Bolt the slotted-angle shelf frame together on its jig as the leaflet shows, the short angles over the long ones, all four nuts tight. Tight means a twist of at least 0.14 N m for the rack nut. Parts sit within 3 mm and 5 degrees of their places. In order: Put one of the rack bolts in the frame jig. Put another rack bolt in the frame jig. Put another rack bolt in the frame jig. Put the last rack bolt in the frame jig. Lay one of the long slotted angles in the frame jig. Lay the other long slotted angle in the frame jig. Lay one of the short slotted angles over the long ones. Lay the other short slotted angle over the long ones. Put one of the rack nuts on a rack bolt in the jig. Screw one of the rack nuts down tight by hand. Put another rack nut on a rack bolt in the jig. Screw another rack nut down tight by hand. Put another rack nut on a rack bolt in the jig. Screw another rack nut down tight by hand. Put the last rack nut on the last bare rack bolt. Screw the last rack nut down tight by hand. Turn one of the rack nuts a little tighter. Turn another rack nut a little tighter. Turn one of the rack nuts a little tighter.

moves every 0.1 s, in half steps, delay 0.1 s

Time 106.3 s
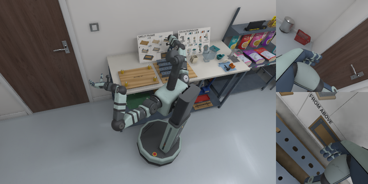C550 R605795629515578439478563575056t513506604i517576605m504575605r490574602e609730572 L432726469462505592586466537081t513510603i518411604m503411605r489410602e476748386

R501522498t500506500i500494500m500495500r500495500
R502520496498500499500t500504500i500495500m500495500r500496500
R502516496t500501500i501500500m499500500
R503516495t500508500i500495500m500497500
R503514490t499500500i500499500m500499500
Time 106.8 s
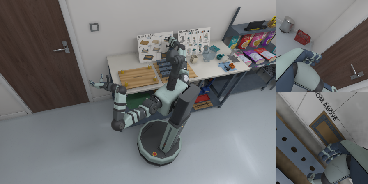C550 R605800629516577439479563574043t513512604i518568605m503568605r490567602e610732573 L431726469462505592586466537081t513510603i518411604m503411605r489410602e476748386

R505512487t500504500i500497500m500498500
R506508485t500498500m500498500
R506506485i500499500
R504506484m500499500
R504506484
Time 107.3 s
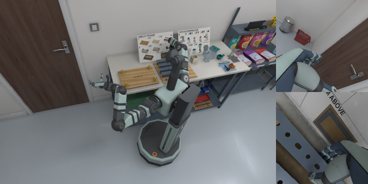C550 R606803625516577439479563574040t513513605i518566605m504566605r490567602e615730572 L432726469462505592586466537081t513510603i518411604m503411605r489410602e476748386

R505506487
R504504488
R503502490
R503500495
hold
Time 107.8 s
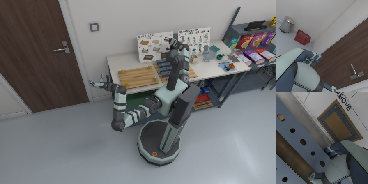C550 R607804623516577439479563574040t513513605i518566605m504566605r490567602e618729571 L432726469462505592586466537081t513510603i518411604m503411605r489410602e476748386

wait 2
R502500496t500503500i500496500m500497500r500497500
R502502496t500505500i500495500m500495500r500495500
R501502494498500499500i500495500m500495500
R501502494t500504500i500495500m500495500r500495500
R503504495t500504500i500495500m500495500r500495500
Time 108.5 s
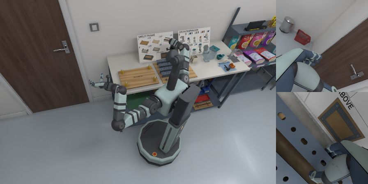C550 R607805622516577438479564574030t513518605i518560605m504560605r490562602e618729571 L432726469462505592586466537081t513510603i518411604m503411605r489410602e476748386

R503504495498500499500t500504500i500494500m500495500r500495500
R501502494t500504500i500494500m500495500r500495500
R501502494t500505500i500494500m500495500r500495500
R503502495t500505500i500494500m500495500r500495500
R503502495498500499500t500505500i500494500m500495500r500495500
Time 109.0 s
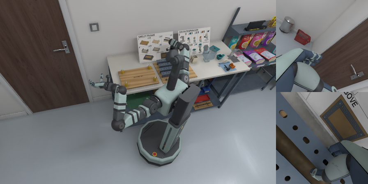C550 R607806621517576437479565573017t513523605i518552606m504554605r490555602e618729571 L432726469462505592586466537081t513510603i518411604m503411605r489410602e476748386

Rt500505500i500499500m500495500r500495500
Rt499500500m500495500r500495500
Rm500495500r500495500
Rm500495500r500495500
Rt501509498i500495499m500498499r500495500
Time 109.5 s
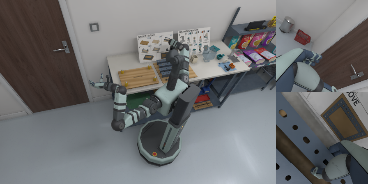C550 R607806621517575437480566573012t512524605i518551606m504547606r490547602e618729571 L432726469462505592586466537081t513510603i518411604m503411605r489410602e476748386

Rt502521493i499488496m500495497
Rt504531487i499483493m500492495
Rt504531485m500490494r500495498
Ri500489495
Ri500491496r501495497
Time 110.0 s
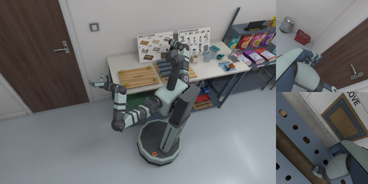C550 R607806621517575437480566573005t513527604i517544603m502547605r490544602e618729571 L432726469462505592586466537081t513510603i518411604m503411605r489410602e476748386

Rt503530486r501495497
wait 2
R501488498r500497498
R501474498
R501454498
R499436497e482482491
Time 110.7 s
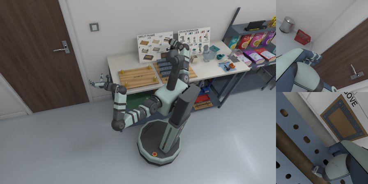C550 R607805621517575437480566573006t513527604i518544603m502546604r490543601e617728571 L432726470462505592586466537081t513510603i518411604m503411605r489410602e476748386

R497416496
R492410494
R474424477500502500500
R453448460500504500500
R441472449500504500500
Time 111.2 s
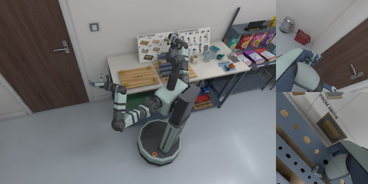C550 R605786619516576437480566573005t513527604i518544603m502546604r489543601e612720566 L432726470462505592586466537081t513510603i518411604m503411605r489410602e476748386

R437488444500504500500
R436498446500506500500
R435498448500506500500
R432498449500506500500t502531485i499491497m502492496r501498499
R430498452500506500500
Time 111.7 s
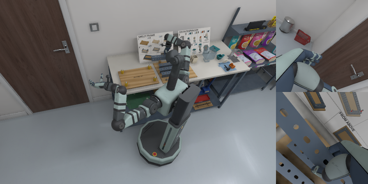C550 R586783604513575436484566574005t513527604i518544603m502546604r489543601e615714560 L432726469462505592586466537081t513510603i518411604m503411605r489410602e476748386

R427496459500506500500
R426496464
R426498465500504500500
R425498463499506502500
R426496464501506503500
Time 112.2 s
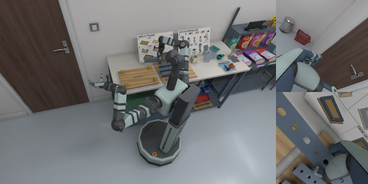C550 R568783595511575435487566574006t512527604i519544604m504547605r490544601e610713560 L431726469462505592586466537081t513510603i518411604m503411605r489410602e476748386

R426496464502506501500
R428498465500506500500
R426498465500506500500
R427498466500506500500
R428496465500506500500
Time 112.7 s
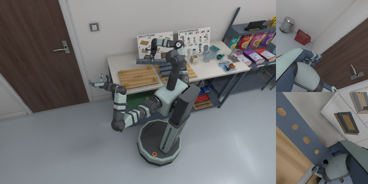C550 R547783585507576435491565575006t512527604i519544604m504547605r490544601e599713559 L431726469462505592586466537081t513510603i518411604m503411605r489410602e476748386

R439496470
R451496477501502503500
R473498486499502502500
R494498495500502500500
hold
